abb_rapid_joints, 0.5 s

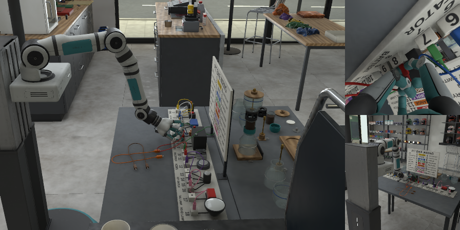R joints -15 77 90 30 -45 -7, 735 87 47, 82 -15 -55, 54 -11 84, 38, tips 0 28 99, 12 2 142, 16 21 108, -16 21 108, -11 2 140. Torso joints 861. Base. Camera 561 -1636 1022, 6 90 -44, 100 -6 2
MoveAbsJ [-14.8,77.0,89.8,30.0,-45.2,-6.9], vmax, fine, tool0;
g_MoveTo 38.5;
Set_thumb [0.0,28.4,99.5];
Set_index [12.4,2.4,141.6];
Set_middle [15.6,21.4,108.3];
Set_ring [-16.2,21.4,108.3];
Set_little [-11.2,1.7,140.0];
Set_torso [861.2];
Set_base [0.0,0.0,0.0];

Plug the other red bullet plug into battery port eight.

MoveAbsJ [-11.0,75.6,92.8,15.1,-45.6,-2.9], vmax, fine, tool0;
g_MoveTo 38.4;
Set_thumb [0.0,28.3,99.5];
Set_index [0.7,-1.1,135.4];
Set_middle [15.7,21.7,108.7];
Set_ring [-16.3,21.9,108.9];
Set_little [-0.3,-1.0,134.9];
